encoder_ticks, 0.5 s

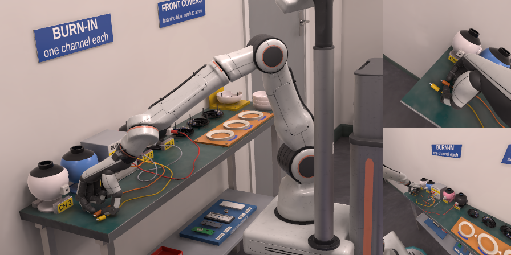R joints -44 10 110 -41 32 59, 530 411 798, -1 19 -98, 100 10 0, 8, tips 24 46 154, 25 88 157, 9 62 105, -14 57 93, -31 55 84. Torso joints 293. Base. Camera -493 1557 1537, 49 -82 -31, -87 -49 -7
1552,2163,3305,1576,2407,2723,8,24,46,154,25,88,157,9,62,105,-14,57,93,-31,55,84,293,0,0,2048

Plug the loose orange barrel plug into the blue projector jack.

1552,2164,3306,1577,2405,2725,3,24,50,154,25,83,157,9,62,105,-15,57,93,-30,56,84,293,0,0,2048
